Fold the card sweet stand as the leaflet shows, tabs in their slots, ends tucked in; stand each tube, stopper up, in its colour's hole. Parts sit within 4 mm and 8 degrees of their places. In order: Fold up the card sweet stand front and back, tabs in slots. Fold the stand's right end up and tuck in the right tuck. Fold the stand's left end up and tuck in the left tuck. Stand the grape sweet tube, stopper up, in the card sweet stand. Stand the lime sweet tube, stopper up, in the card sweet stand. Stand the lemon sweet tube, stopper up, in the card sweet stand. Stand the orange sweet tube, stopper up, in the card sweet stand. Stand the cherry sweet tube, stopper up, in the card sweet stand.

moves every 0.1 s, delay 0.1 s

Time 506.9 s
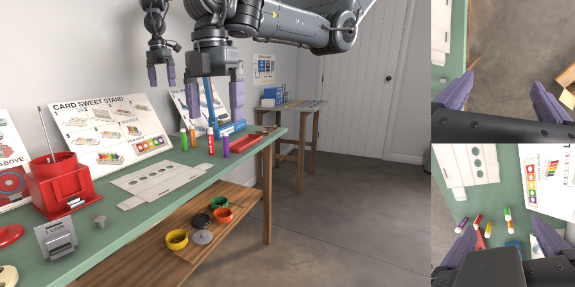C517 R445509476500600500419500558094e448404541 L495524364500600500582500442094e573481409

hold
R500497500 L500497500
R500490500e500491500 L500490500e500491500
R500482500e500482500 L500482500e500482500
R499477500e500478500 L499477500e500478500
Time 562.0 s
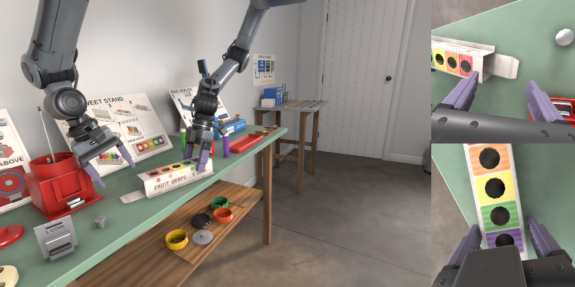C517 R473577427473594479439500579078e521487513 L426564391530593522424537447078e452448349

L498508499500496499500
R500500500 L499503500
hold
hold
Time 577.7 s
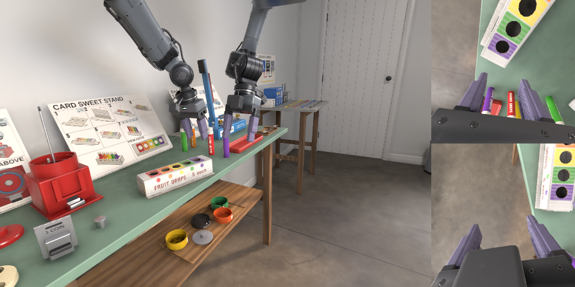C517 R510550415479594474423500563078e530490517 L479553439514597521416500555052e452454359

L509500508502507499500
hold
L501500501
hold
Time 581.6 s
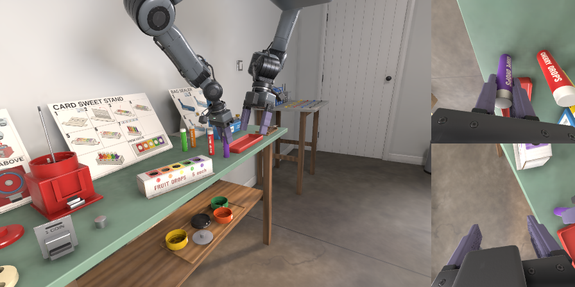C517 R525550436473594479439500579078e567490531 L505568469522596517439500579024e460462399

L499476499
L495466495e488482491
L492462489e486477485
L485469478
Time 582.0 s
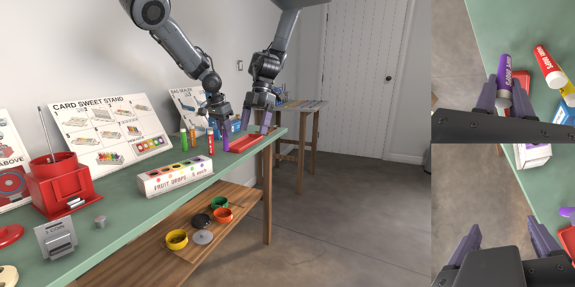C517 R525550436473594479439500579078e567490531 L504558468522596517439500579024e457457397

L480479469
L476489463
L475496462
L475500461
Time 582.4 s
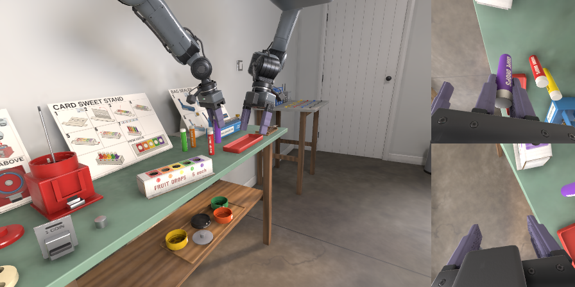C517 R525550436473594479439500579078e567490531 L495548456522596517439500579024e454448382

L474501461e506479465
L474500462
L476501465
L482506473
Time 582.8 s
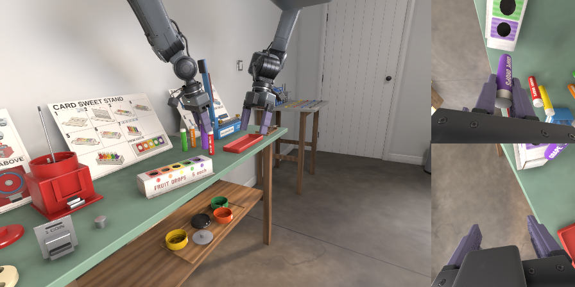C517 R525550436473594479439500579078e567489531 L485548441522596517439500579024e457439366

L488510482
L495508492
hold
L500500500
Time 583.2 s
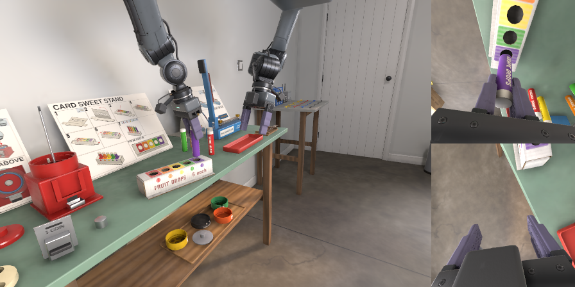C517 R525550436473594479439500579078e567489531 L478551431522596517439500579024e459437361

hold
L500501500
L500506501
L499511501
L499513501
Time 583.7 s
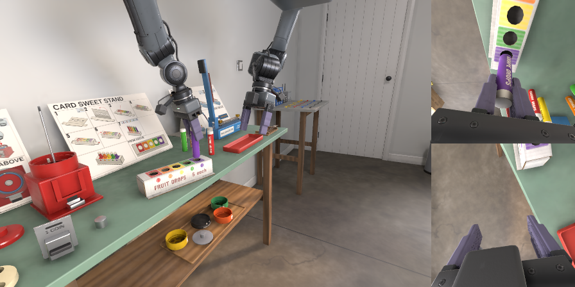C517 R525550436473594479439500579078e567489531 L478552431522596517439500579024e459438361

L500514501
L500519500
L500523500
L501522500
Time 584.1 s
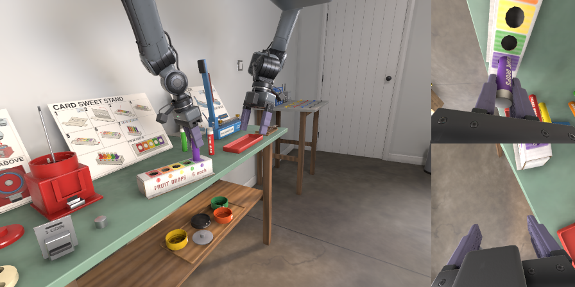C517 R525550436473594479439500579078e567489531 L478559431522596517439500579024e459442364

L500517500
L500510499
hold
hold
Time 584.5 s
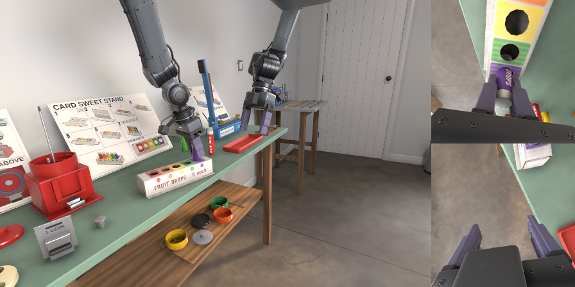C517 R525550436473594479439500579078e567489531 L478566431522596517439500579024e460446367

hold
hold
L499500500500500500528
hold
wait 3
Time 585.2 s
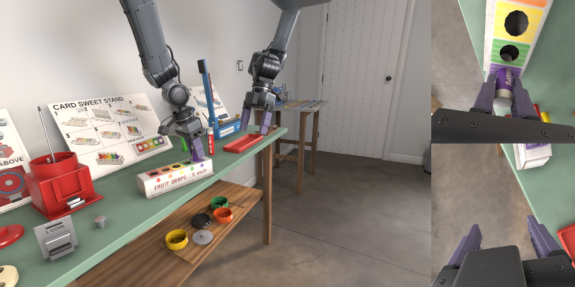C517 R525550436473594479439500579078e567489531 L478567431522596517439500579035e460446367

hold
L500498500
L500490500
L500480501
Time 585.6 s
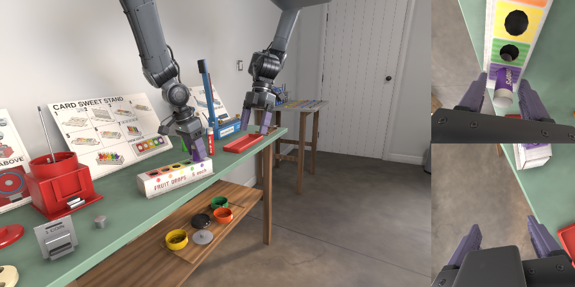C517 R525550436473594479439500579078e567489531 L478566431522596517439500579052e460446367

L499471504e496483493
L497467509
L492477524
L488491539
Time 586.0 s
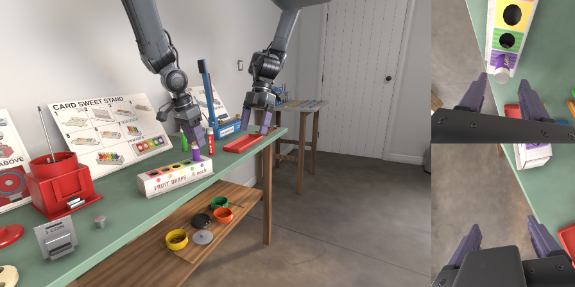C517 R525550436473594479439500579078e567489531 L477557432521596517439500579052e458440364

L486498547
L485500547
L485500546
L485500547e490506544
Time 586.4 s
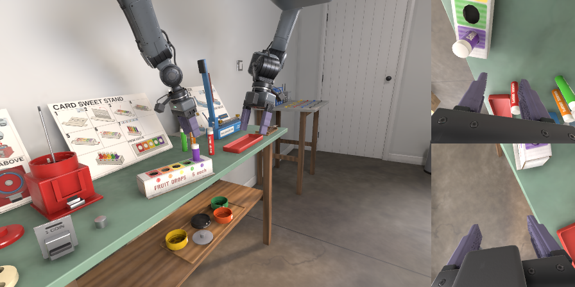C517 R525550436473594479439500579078e567489531 L472552452522596517439500579052e453443379

L485500547
L485500547
L485500546
L485500545
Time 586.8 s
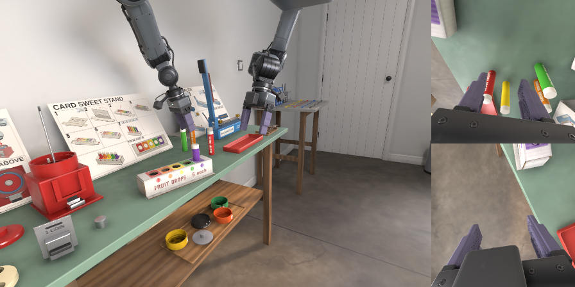C517 R525550436473594479439500579078e567490531 L466552470522596517439500579052e450446398

L487500541
L489500536
L491501527
L494500518
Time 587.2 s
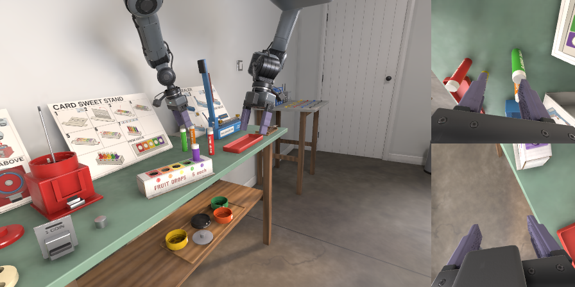C517 R525550436473594479439500579078e567490531 L460552491522596517439500579052e452448416

L497500509
hold
hold
hold
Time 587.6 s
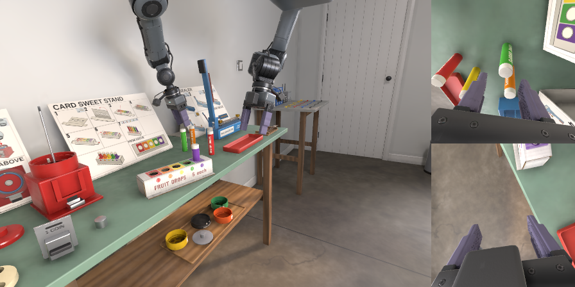C517 R525550436473594479439500579078e567490531 L458553496522596517439500579052e453448422

hold
L500509500
L500519501
L501525501
L500527501
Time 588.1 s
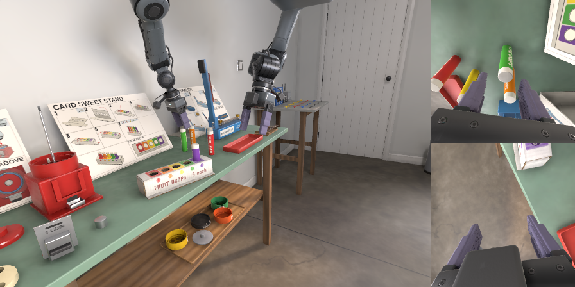C517 R525550436473594479439500579078e567490531 L458557496522596517439500579052e455450423

L499524501
L500518501
L500509500
hold
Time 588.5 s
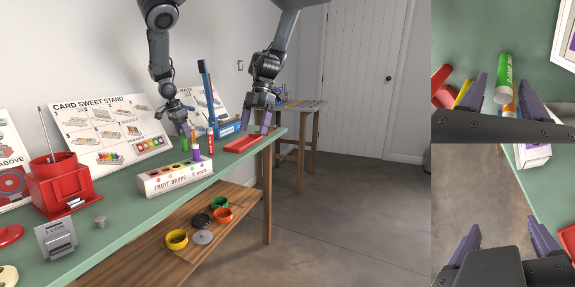C517 R525550436473594479439500579078e567490531 L458567497522596517439500579052e459455428

hold
L499500500
hold
L500500500500500500467
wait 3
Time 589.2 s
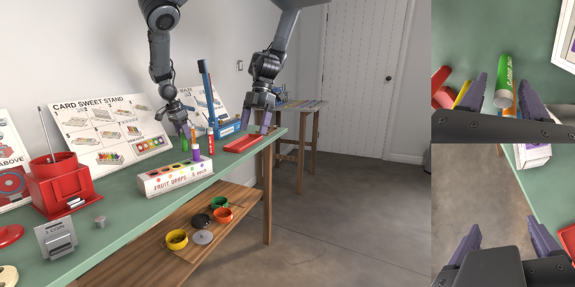C517 R525550436473594479439500579078e567490531 L458568497522596517439500579052e460455428

hold
hold
hold
hold
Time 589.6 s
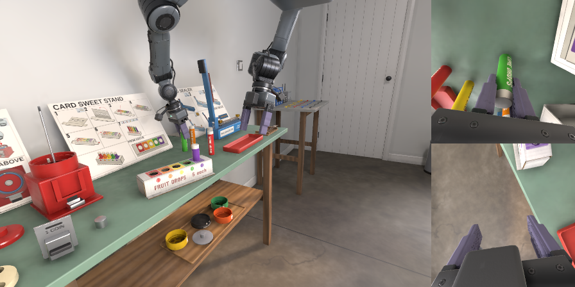C517 R525550436473594479439500579078e567490531 L458568497522596517439500579025e460455428

L500498500
L500486500
L499472500e486483489
L499460500
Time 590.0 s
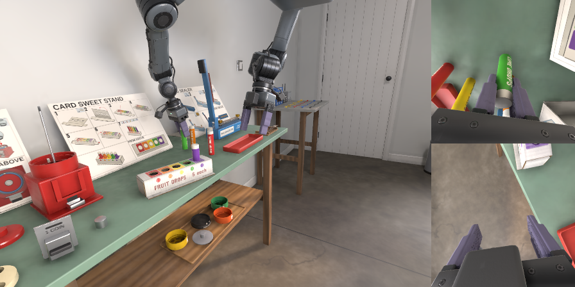C517 R525550436473594479439500579078e567490531 L459565497522596517439500579024e458454427

L500453499
L502450493
L503453484
L506465470
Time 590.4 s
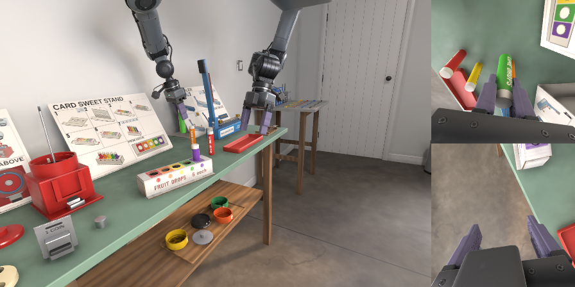C517 R525550436473594479439500579078e567490531 L459543495521596517439499579024e451444419

L508479457
L510491450e497490451
L510498448
L510500449
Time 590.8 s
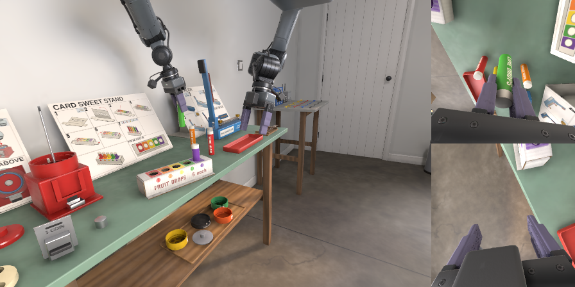C517 R525550436473594479439500579078e567490531 L462534475521596517439499579024e447438399

L510501447
L510500447
L510500448
L510500449
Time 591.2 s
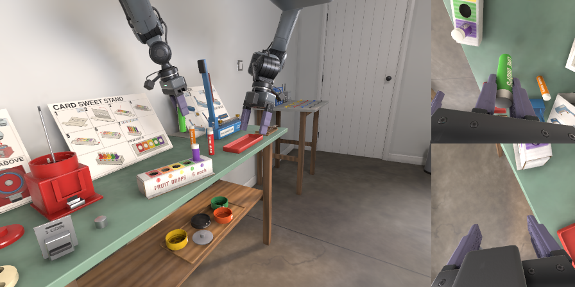C517 R525550436473594479439500579078e567490531 L466534452522596517439500579024e450435377

L510501449
L510505451
L508510456
L505522473e509498487
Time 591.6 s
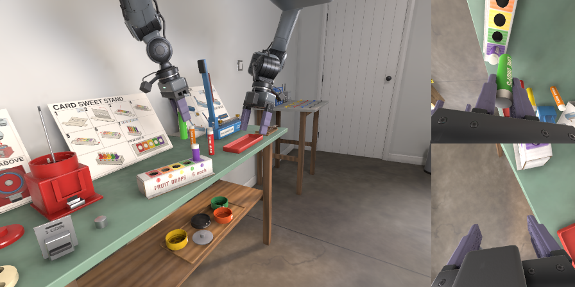C517 R525550436473594479439500579078e567490531 L469535433522596517439500579024e459430358

L502532490
L500532499
L500526500
L500514499
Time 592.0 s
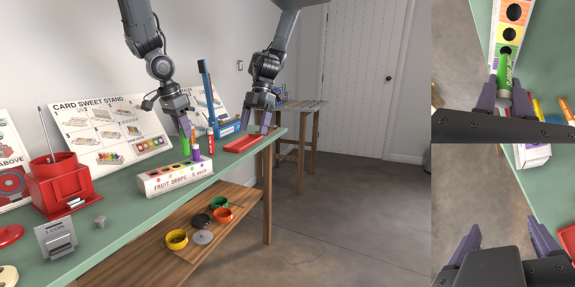C517 R525550436473594479439500579078e567489531 L470549425522596517439500579024e461433356

hold
hold
hold
L500506501
L499512501
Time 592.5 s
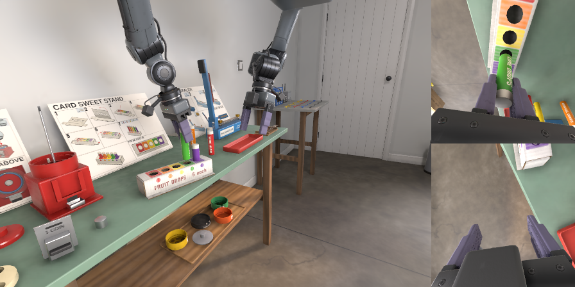C517 R525550436473594479439500579078e567489531 L470551425522596517439500579024e460435357

L500514501
L500514500
L500519500
L500523500
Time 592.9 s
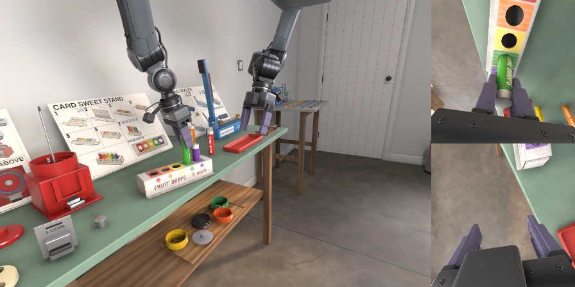C517 R525550436473594479439500579078e567489531 L470556425522596517439500579024e460438360

L500522500
L500517500
L500510500
hold
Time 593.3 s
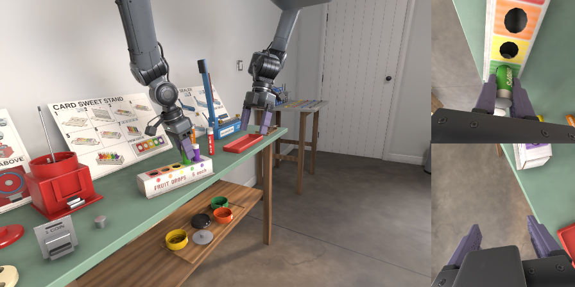C517 R525550436473594479439500579078e567489531 L470565426522596517439500579024e460443364

hold
hold
L500500500500500500528
hold
hold
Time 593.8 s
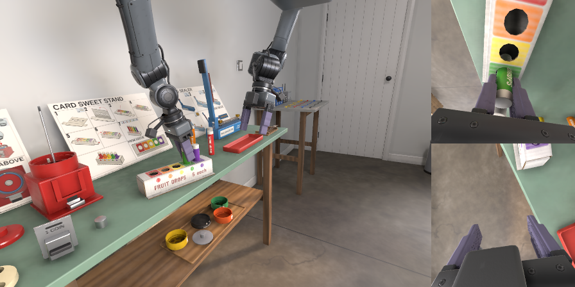C517 R525550436473594479439500579078e567489531 L470567425522596517439500579024e460444364

hold
hold
hold
L500494500
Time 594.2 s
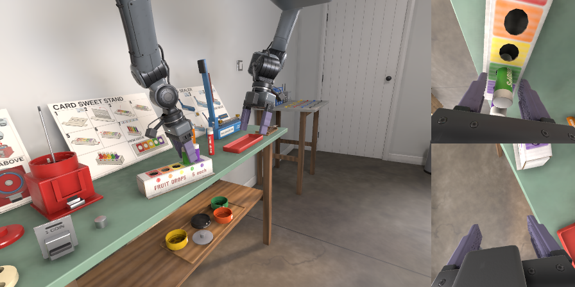C517 R525550436473594479439500579078e567489531 L470567425522596517439500579052e460444364

L500484500
L500473502
L501466507500499500500e497482492
L505471520500497500500
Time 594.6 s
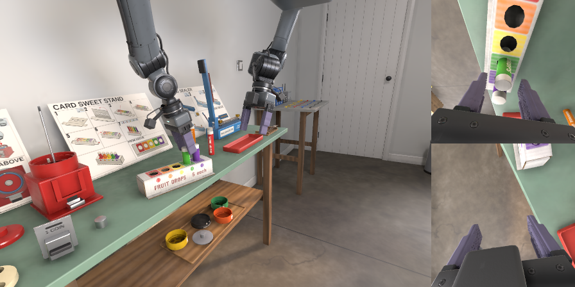C517 R525550436473594479439500579078e567489531 L470560426522596517439500579052e460440361

L509485536500496500500
L512496548500495499500
L512500551500495499500
L511501550500495500500
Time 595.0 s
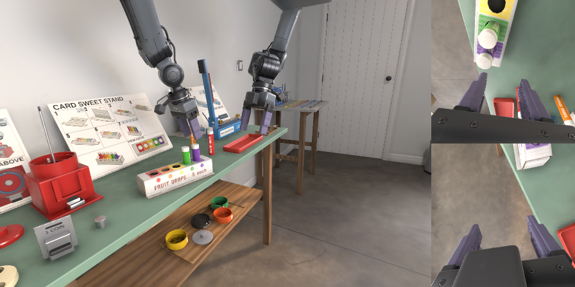C517 R525550436473594479439500579078e567490531 L474552440521596518434500575052e457441367

L512501549500495500500e491515540
L512500549500495500500
L511500550500494501500
L512501550500494500500
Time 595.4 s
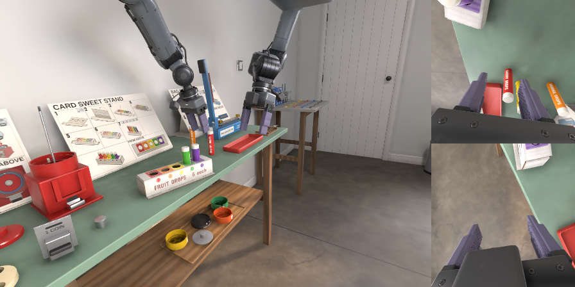C517 R525550436473594479439500579078e567490531 L480552465519596520428500569052e454448385

L512500550500495500500
L511500547500495500500
L510500542500495500500e504508539
L508500534500496500500
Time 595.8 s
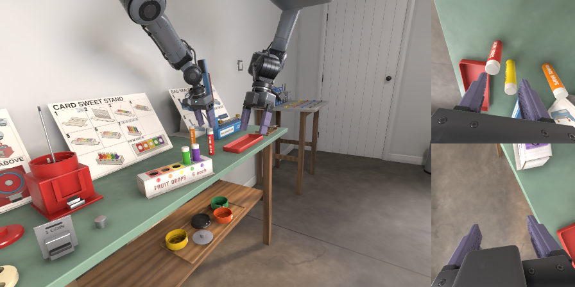C517 R525550436473594479439500579078e567490531 L486553486518596521422500563052e455454403

L506500526
L504500515500499501500
hold
L500500501
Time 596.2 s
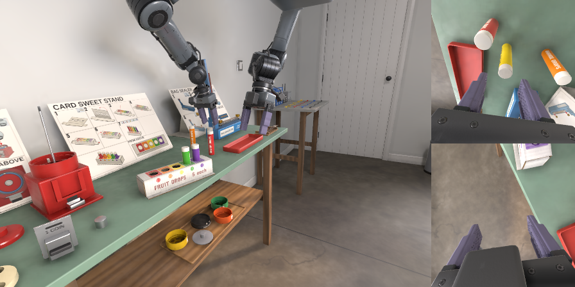C517 R525550436473594479439500579078e567490531 L488552495516596522420500560052e457456414

hold
hold
L500509500
L500519500
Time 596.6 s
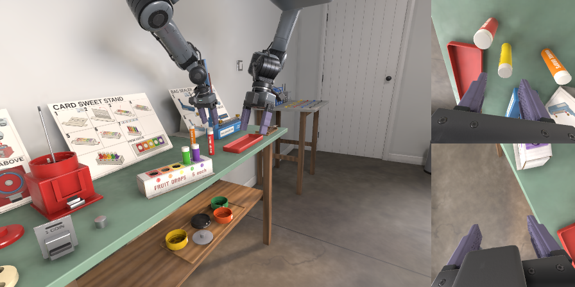C517 R525550436473594479439500579078e567490531 L488553496516596522420500560052e457456415

L501525500
L500527501
L500524501
L500517501
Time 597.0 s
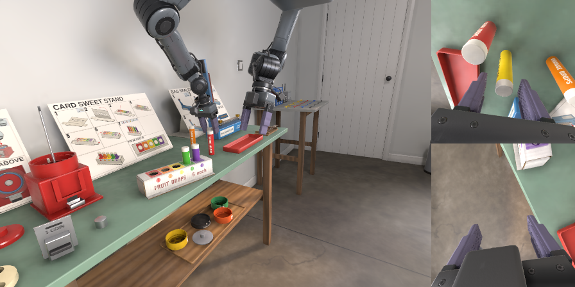C517 R525550436473594479439500579078e567490531 L488564496516596522420500560052e460461417

L500509500
hold
hold
hold
L500500500500500500467
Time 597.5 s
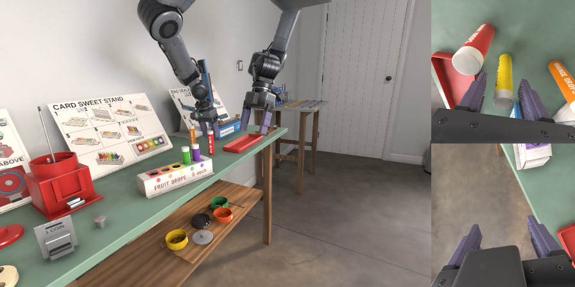C517 R525550436473594479439500579078e567490531 L488568496516596522420500560052e462463417

hold
hold
hold
hold
hold
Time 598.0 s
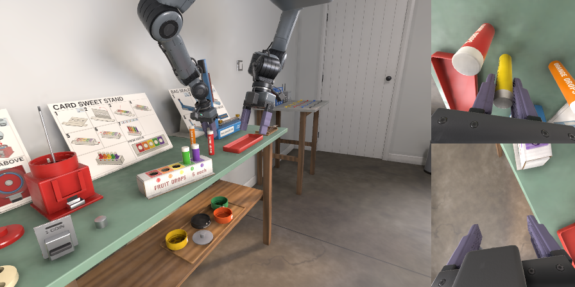C517 R525550436473594479439500579078e567490531 L488568496516596522420500560025e462463417

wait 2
L500497500
L500487500
L499474500e490487496
L499461501e486482494
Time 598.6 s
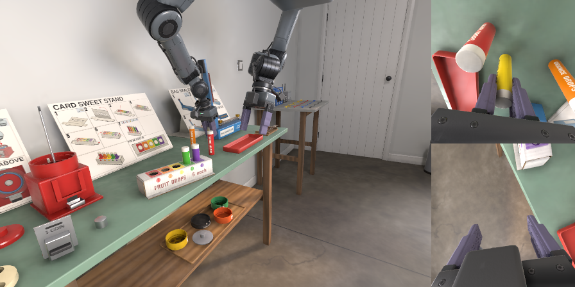C517 R525550436473594479439500579078e567490531 L488566496516596522420500560024e461462417

L499454500e485480492
L499451494e485479489
L496453486500501499500e485477483
L491464473500503499500
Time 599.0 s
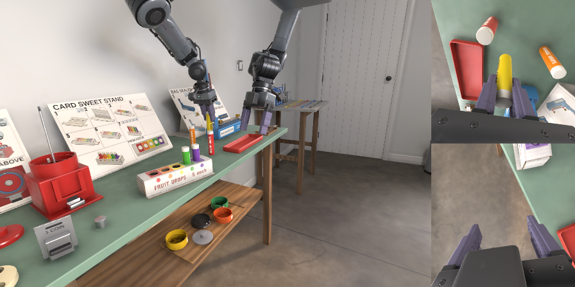C517 R525550436473594479439500579078e567490531 L488549496516596522420499560024e455453413

L487477461499504500500
L486489453499505500500
L485497451500505499500
L485501451500505499500
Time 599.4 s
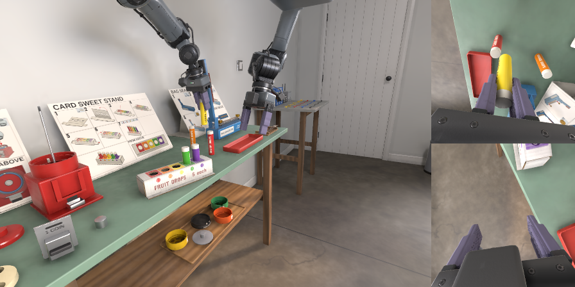C517 R525550436473594479439500579078e567490531 L482534479517596521424499565024e450445397

L485501451500505500500
L485500450500505500500
L485500450500504500500e510482457
L485500451500504500500e512481460
